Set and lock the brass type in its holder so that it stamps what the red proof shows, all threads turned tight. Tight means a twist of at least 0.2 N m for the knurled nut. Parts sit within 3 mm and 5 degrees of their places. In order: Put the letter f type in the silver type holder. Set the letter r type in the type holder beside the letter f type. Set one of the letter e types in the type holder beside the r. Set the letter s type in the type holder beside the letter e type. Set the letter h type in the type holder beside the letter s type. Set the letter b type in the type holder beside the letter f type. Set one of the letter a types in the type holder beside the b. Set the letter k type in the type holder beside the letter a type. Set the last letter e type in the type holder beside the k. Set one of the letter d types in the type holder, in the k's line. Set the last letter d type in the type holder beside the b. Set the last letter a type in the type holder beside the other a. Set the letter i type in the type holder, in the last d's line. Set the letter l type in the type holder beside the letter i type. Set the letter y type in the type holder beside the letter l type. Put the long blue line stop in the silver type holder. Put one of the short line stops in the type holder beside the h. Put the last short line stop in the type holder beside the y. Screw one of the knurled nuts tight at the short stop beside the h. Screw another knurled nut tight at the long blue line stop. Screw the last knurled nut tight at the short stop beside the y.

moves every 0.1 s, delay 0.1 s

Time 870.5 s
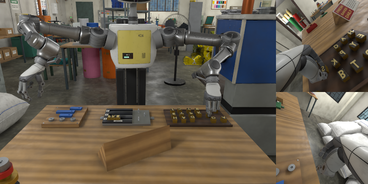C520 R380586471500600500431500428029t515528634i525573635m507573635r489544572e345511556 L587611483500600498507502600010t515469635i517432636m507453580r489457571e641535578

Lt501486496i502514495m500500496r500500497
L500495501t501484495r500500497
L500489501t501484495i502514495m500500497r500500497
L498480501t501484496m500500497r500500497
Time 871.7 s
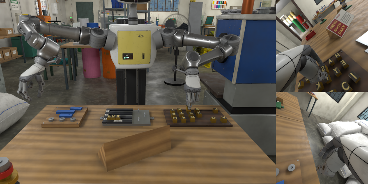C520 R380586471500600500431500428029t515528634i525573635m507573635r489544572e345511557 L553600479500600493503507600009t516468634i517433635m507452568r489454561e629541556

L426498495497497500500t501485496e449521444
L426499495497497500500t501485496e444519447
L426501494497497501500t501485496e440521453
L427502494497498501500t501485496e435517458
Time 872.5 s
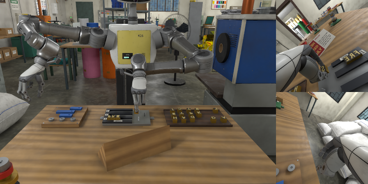C520 R380586471500600500431500428029t515528634i525573635m507573635r489544572e345511556 L491602473501599486494514599009t516468634i517433635m507452568r489454560e577555520

L470501498498499501500t501485496
L488500499t501485496
Lt501485496i502514496
Lt501484496
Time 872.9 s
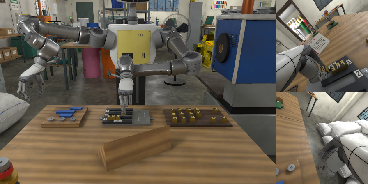C520 R380586471500600500431500428029t515528634i525573635m507573635r489544572e346511556 L483602472501599484493516599009t516468634i517433635m507452568r489454560e569556518

Lt501485496
L500500501t501485495
L501507501500501501500t501486496i502516495
L502514500500501502500t501486496
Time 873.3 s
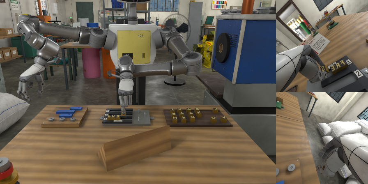C520 R380586471500600500431500428029t515528634i525573635m507573635r489544572e345511556 L482604472500599484494516599009t516467634i516432636m507452568r489454560e569557518

L502513500t501486496
L501507501t501485496
L500502502t501485496
L500501503t501485496
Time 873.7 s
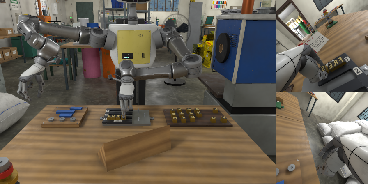C520 R380586471500600500431500428029t515528634i525573635m507573635r489544572e345511556 L483608471499599484494516599009t516468634i516433636m507452568r489454560e570560519

L500501502504500500500t501485495
L500501499508500500500t501485495
L499502497509500500500t501486496
L498502497508500500500t501486496e494494497
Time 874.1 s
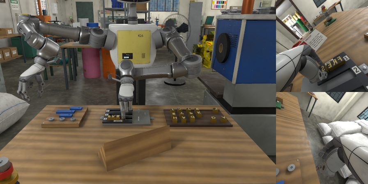C520 R380586471500600500431500428029t515528634i525573635m507573635r489544572e345511556 L482610471499600495494505600009t516467634i516433636m507452568r489454560e569559519

L498501499505500500500t501486496
L498500500t501486496
Lt501485496
Lt501485496
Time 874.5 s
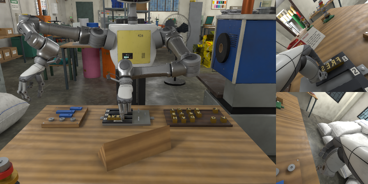C520 R380586471500600500431500428029t515528634i525573635m507573635r489544572e345511556 L481610471499600498494502600009t516467634i516433636m507452568r489454560e568558518

Lt501485496
Lt501485496
Lt501489497i502511497
Lt500496499i500504499
Lt500501500i500499500
hold
Lt500501500i500499500
L501497501t500501500
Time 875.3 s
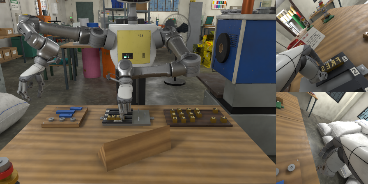C520 R380586471500600500431500428029t515528634i525573635m507573635r489544572e345511556 L481610471499600498494502600011t515469634i516431636m507452568r489454560e568558518

L501493501t500503500i500497500
L502485501
L505480501m500500501r500500501
L511484501t500499500m500501505r500502505
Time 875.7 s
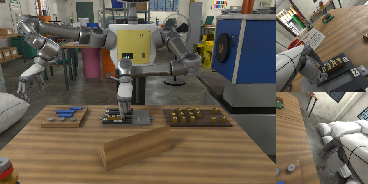C520 R380586471500600500431500428029t515528634i525573635m507573635r489544572e345511556 L482605471499600498494502600016t515472634i516428636m507452568r489454560e569556518

L519491501500501500500m500500506r500503507
L538493500500502500500m499500505r500502507e535492507
L555493499500503500500m499499504r500501506e550490513
L564494499500503500500m500500502r500500504e558491520
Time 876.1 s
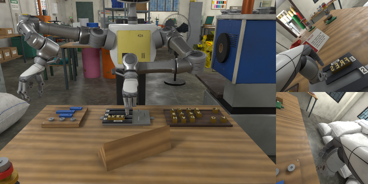C520 R380586471501600500431500428029t515528634i525573635m507573635r489544572e346511556 L497601470499600497496502600014t515470634i516428636m507452575r489457569e583553521

L565497499500503500500m500500502e555492524
L564500498500503499500m500500502e553493528
L563502498500503499500m500500502e550493531
L562504499500502500500m500500502e545492532
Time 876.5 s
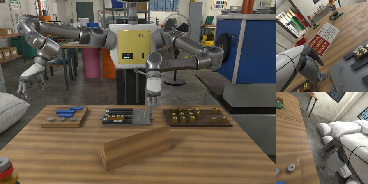C520 R380586471500600500431500428029t515528634i525573635m507573635r489544572e345511557 L520601470500600497500503600014t515470634i516428636m507452577r489457571e607549533

L558506499500502500500m500500502
L544506500
L528504500500501500500m500501502
L512502500
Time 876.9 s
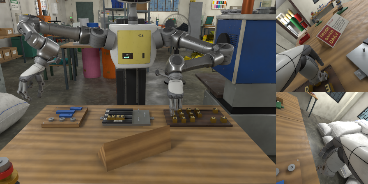C520 R380586471500600500431500428029t515528634i525573635m507573635r489544572e345511557 L543604469499600497503503600014t515470634i516428636m507453579r489457571e619548545

hold
L500499501
hold
L501500501
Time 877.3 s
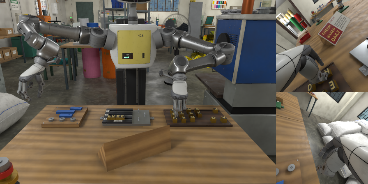C520 R380586471500600500431500428029t515528634i525573635m507573635r489544572e345511557 L543604469500600497503503600014t515470634i516428636m507453580r489457571e620547545

L501505501500499500500
L501511502
L501514502501499499500
L501513502
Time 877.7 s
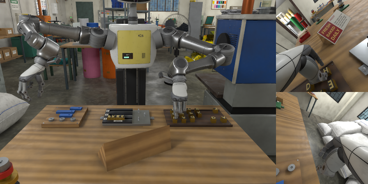C520 R380586471500600500431500428029t515528634i525573635m507573635r489544572e345511557 L544609469500600498502502600014t515470634i516428636m507453580r489457571e619550545

L501508501
L501504501
hold
hold
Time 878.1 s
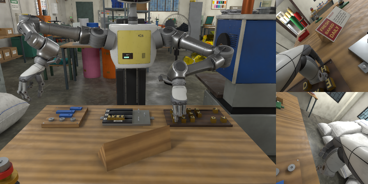C520 R380586471500600500431500428029t515528634i525573635m507573635r489544572e345511557 L544611470501600498502502600014t515470634i516428636m507453580r489457571e619552545

L501500501
hold
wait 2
L500499501t500497500i500506499
Lt500496500i500507499
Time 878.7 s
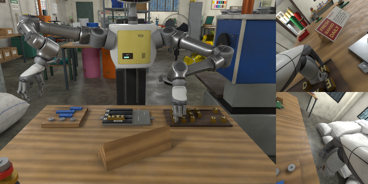C520 R380586471500600500431500428029t515528634i525573635m507573635r489544572e345511557 L544611469501600498502502600014t515470634i516428636m507453580r489457571e619552545

Li500506500
Li500503499
Lt500492498i501508498m500500498r500500498
L501499501t501486496i502512496m500500496r500500497
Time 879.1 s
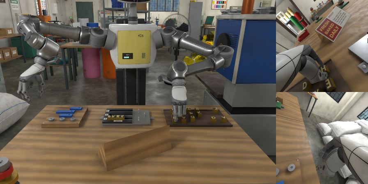C520 R380586471500600500431500428029t515528634i525573635m507573635r489544572e345511557 L544611469501600498502502600010t515469634i516432635m507453580r489457570e619552545

L501495501t501486496i502513496r500500497
L501489501t501485496i502514496m500500497r500500497
L499480501t501485496m500500497r500500497e501487497
L496474501499500500500t501485496m500500497r500500497e499483494
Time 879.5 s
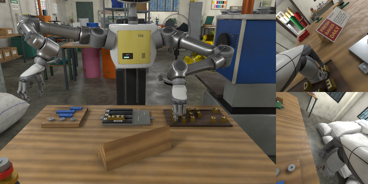C520 R380586471500600500431500428029t515528634i525573635m507573635r489544572e345511557 L543607469501600498502502600009t516468634i516433636m507453575r489456566e619549545

L489479502t501485496m500500497r500499497
L479488503498499500500t501485496m500500497r500499497
L458492504497498501500t501486496m500500497r500499497
L439492505496497500500t501486496m500500497r500499498e456513466
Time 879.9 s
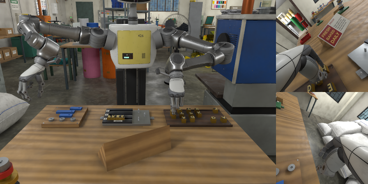C520 R380586471500600500431500428029t515528634i525573635m507573635r489544572e345511557 L534600470500600495501505600009t516467634i516433636m507453572r489455562e614548539

L429494506495497500500t501486496m500500497r500499498e444513462
L428499506495497500500t501486496m500499497r500498499e439514465
L430503506495497500500t501486496e436516470
L436506506495497500500t501486496e439515477
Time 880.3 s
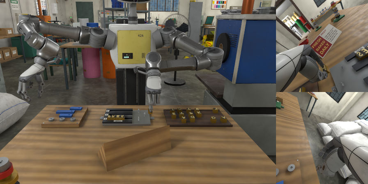C520 R380586471500600500431500428029t515528634i525573635m507573635r489544572e345511556 L507600471501599490496510599009t516467634i516433636m507452568r489454560e589554524

L452505505496498500500t501486496e454512486
L471504504497499500500t501486496i503515495e471507493
L488501502t501486496
Lt500486496
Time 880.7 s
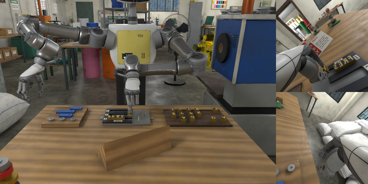C520 R380586471500600500431500428029t515528634i525573635m507573635r489544572e346511556 L488602472502599485494515599009t516468634i517433636m507452568r489453560e575557520

L501499501t501485496
Lt501485496
L501500501500500501500t501485496i501514495
L501507500499499502500t501485496
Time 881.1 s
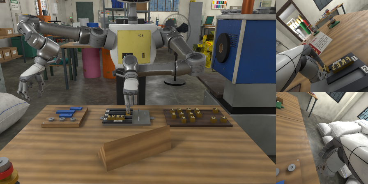C520 R380586471500600500431500428029t515528634i525573635m507573635r489544572e345511556 L488602472501599485494515599009t516468634i517433636m507452568r489453560e575558520

L501514499499499502500t501485496
L500513500t501485496
L500507501t501485496
L500503502t501485496
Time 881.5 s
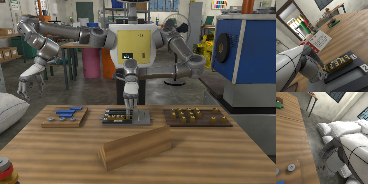C520 R380586471500600500431500428029t515528634i525573635m507573635r489544572e345511556 L488607471500599484493516598009t516468634i517433635m507452568r489453560e575561521

L500501503t501485496
L500501501503500500500t501485496
L500501499507500500500t501485496
L499502497509500500500t501486496
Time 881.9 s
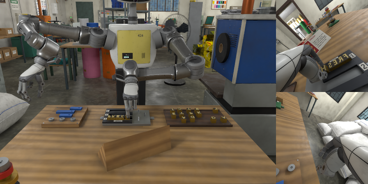C520 R380586471500600500431500428029t515528634i525573635m507573635r489544572e345511556 L488608472500599487493513599009t516467634i516433635m507452568r489453560e574561521

L498502497509500501500t501485496
L498500499506500501500t501486496e495495497
L498499501t501485496
L499499501t501485496
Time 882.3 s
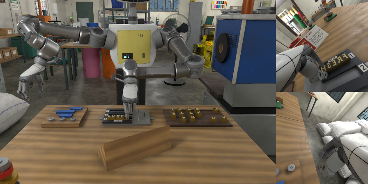C520 R380586471500600500431500428029t515528634i525573635m507573635r489544572e345511556 L487609471499600498493502600009t516468634i517433635m507452568r489453560e573560520

Lt501485496
Lt501485496
Lt500485496
Lt501489497i502511497
Lt500496499i500504499
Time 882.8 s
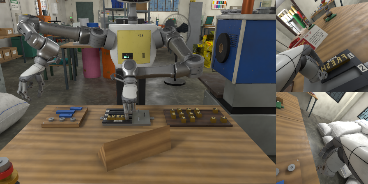C520 R380586471500600500431500428029t515528634i525573635m507573635r489544572e345511556 L486610471499600498493502600009t516468634i517433635m507452568r489453560e572560520

Lt500501500i500499500
hold
Lt500501500
L501497501t500501500i500499500
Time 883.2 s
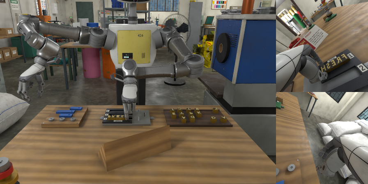C520 R380586471500600500431500428029t515528634i525573635m507573635r489544572e345511556 L486610471499600498493502600012t515469634i516431636m507452568r489453560e572560520

L501493501t500502500i500498500
L502485501
L505480502500501500500m500500501r500501501
L509484503503507500500m500501506r500502505
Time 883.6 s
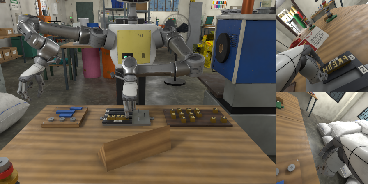C520 R380586471500600500431500428029t515528634i525573635m507573635r489544572e345511556 L488604471499600498494502600015t515471634i516429636m507452568r489454561e573557519

L515492504507516499500m500502508r500501506
L528496506513531498500m500500504r500501506e540476507
L541496509517543496500m499500506r500501505
L548495511518548493500m499500505r500502504
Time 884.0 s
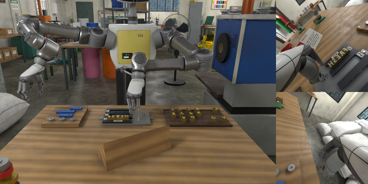C520 R380586471500600500431500428029t515528634i525573635m507573635r489544572e346511556 L498603474506599514533485593014t515471634i516428636m507453575r489456568e589548522

L548494512515549492500r500501503
L546495514512550491500m500499502
L546496515508550491500
L547497516505550493500
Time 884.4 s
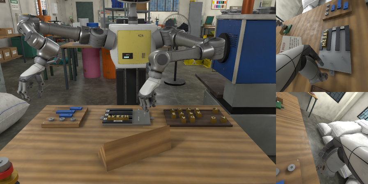C520 R380586471500600500431500428029t515528634i525573635m507573635r489544572e345511557 L519601480531593517582464545014t515471634i517428636m507453580r489457571e600535526

L549499517503550496500
L551500517501550499500
L552501517501550502500
L552502517503550506500
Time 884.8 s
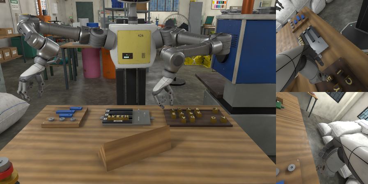C520 R380586471500600500431500428029t515528634i525573635m507573635r489544572e345511557 L540601486537593491590462479014t515471634i517428636m507453580r489457571e611533535

L552502516506549509500
L553503515509549510500
L554504514513549510500
L552505512516549509500
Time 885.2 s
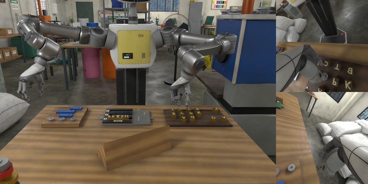C520 R380586471500600500431500428029t515528634i525573635m507573635r489544572e345511557 L563602492509599485550483415014t515471634i517428636m507453580r489457571e620534543

L547505510518545507500e491504491
L535503508515534503500e488497488
Re500503497 L522501505510522500500e490492487
L510500503505511499500e491493491
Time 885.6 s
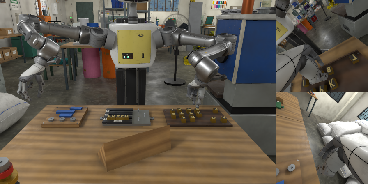C520 R380586471500600500431500428029t515528634i525573635m507573635r489544572e345510556 L576604496499600502509502400014t515471634i517428636m507453580r489457571e618533541

L504501502
hold
hold
hold
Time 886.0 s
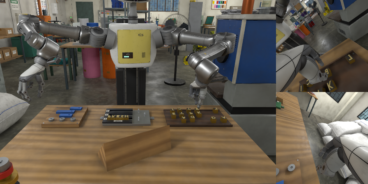C520 R380586471500600500431500428029t515528634i525573635m507573635r489544572e345511556 L576604496500600502508502400014t515471634i517428636m507453580r489457571e617533540

hold
L499505501e496499496
L498512501e494496494
L499514501500500501500e495499495
L500511501e496505497
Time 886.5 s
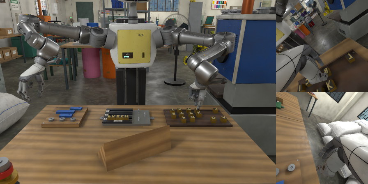C520 R380586471500600500431500428029t515528634i525573635m507573635r489544572e345511557 L575608496500600503508503400014t515471634i517428636m507453580r489457571e615532538

L501508501
L501505501
hold
hold
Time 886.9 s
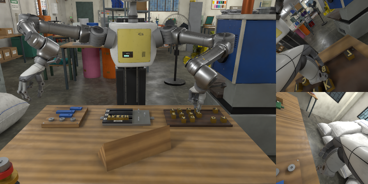C520 R380586471500600500431500428029t515528634i525573635m507573635r489544572e345510556 L575611496500600503508503400014t515471634i517428636m507453580r489457571e615533538

L501499501
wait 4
L501500501
hold
hold
hold
Lt501496500i500504500
Lt501495500i500506500
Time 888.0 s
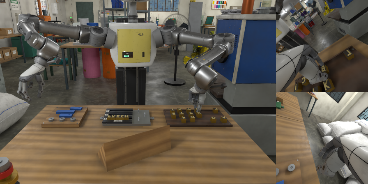C520 R380586471500600500431500428029t515528634i525573635m507573635r489544572e345510556 L575611496500600502508503400014t515471634i517428636m507453580r489457571e615533538

Lt501495500i500506500
Lt500498499i500504499
Lt500492498i501508497m500500498r500500498
L501499501t501486496i502513496m500500496r500500497
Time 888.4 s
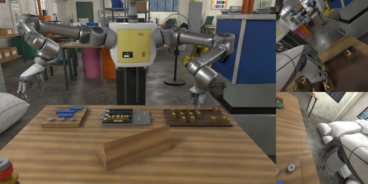C520 R380586471500600500431500428029t515528634i525573635m507573635r489544572e345510556 L575611496500600503508503400010t515469634i516432636m507453580r489456571e615533538

L501495501t501484496i502513496r500500497
L501489501t501484496i502514496m500500497r500500497
L499480501t501485496m500500497r500500497
L496474501499499500500t501485495m500500497r500500497
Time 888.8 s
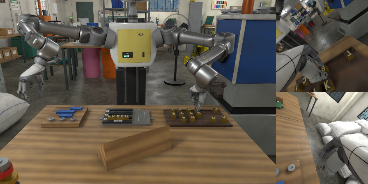C520 R380586471500600500431500428029t515528634i525573635m507573635r489544572e345510556 L576608496500600502508502400009t516467634i516433636m507452576r489456567e616531539

L489480501497492499500t501485495m500500497r500499497
L480491500493482498500t501485496m500500497r500499497
L461496499488466496500t501486496m500500497r500499497e504492503
L443495497484452493500t501486496m500500497r500499497e502490502
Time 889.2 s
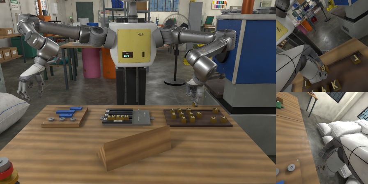C520 R380586471500600500431500428029t515528634i525573635m507573635r489544572e345510556 L566602494505600493534491406009t516467634i516432636m507452571r489455563e617527540

L433494496485445491500t501486496m500500497e494490494
L430495495488444491500t501486496m500499497r500499499e485492486
Re501503497 L429496492492444492500t501486496r500499499e475492478
L430498492495444495500t501486496e467495474
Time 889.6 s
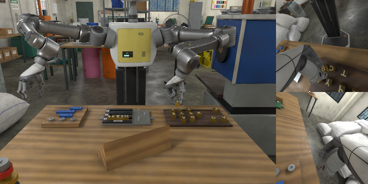C520 R380586471500600500431500428029t515528634i525573635m507573635r489544572e345509556 L542600492527595488583470453009t516467634i516432636m507451568r489454561e611522534

L432498491497444499500t501486496
L434498491498444503500t501486496
L436500492496444508500t501486496
Re501502496 L436502493493444511500t501486496e474532485
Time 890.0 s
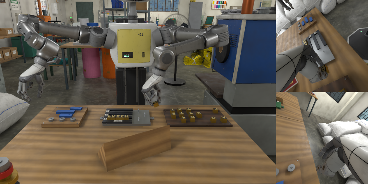C520 R380586471500600500431500428029t515528634i525573635m507573635r489544572e345510556 L514599488531595511590467529009t516467634i516432636m507451567r489454560e597524525

L437503495489445513500t500486496e471549487
L439503495484446514500t500486496e459558487
L439504497479447512500t500486496
L439503498477449509500t500486496
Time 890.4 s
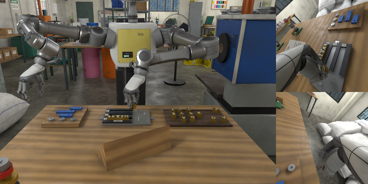C520 R380586471500600500431500428029t515528634i525573635m507573635r489544572e345510556 L484601484503600505535495593009t516467634i516432636m507451567r489454560e580545519

L451502500480460505500t500486496
L468502501486474502500t500486496
L486501501492487501500t500486496
Lt500486496
